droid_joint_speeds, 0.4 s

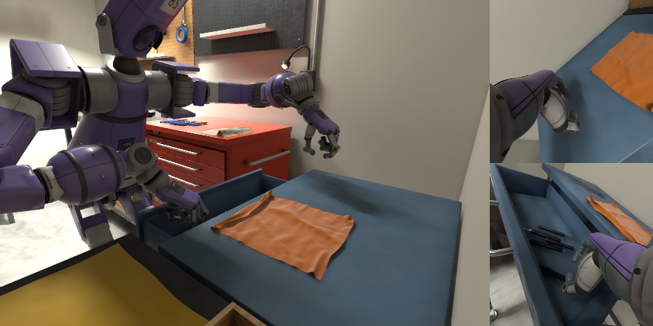R joints 85 41 -92 137 24 -67 65, 333 9 791, -9 11 -99, 78 62 0, 15, tips 17 26 106, 17 68 108, 7 43 74, -10 40 66. L joints 109 70 -73 106 71 -65 30, 559 306 963, 0 0 -100, -99 14 0, 15, tips 17 -25 106, 17 -68 108, 7 -44 75, -10 -40 66. Torso joints 376. Base. Camera 865 -380 1156, -62 73 -28, 76 65 1

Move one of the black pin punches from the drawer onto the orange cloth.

[-0.17, -0.02, -0.13, -0.26, -0.26, 0.25, -0.02, 0.85, 0.000, 0.000, 0.000, 0.000, 0.000, 0.000, 0.000, 0.000, 0.000, 0.000, 0.000, 0.000, 0.01, 0.00, 0.01, 0.00, 0.01, -0.01, 0.00, 0.83, 0.000, 0.000, 0.000, 0.000, 0.000, 0.000, 0.000, 0.000, 0.000, 0.000, 0.000, 0.000, -0.004, 0.000, 0.000, 0.000]
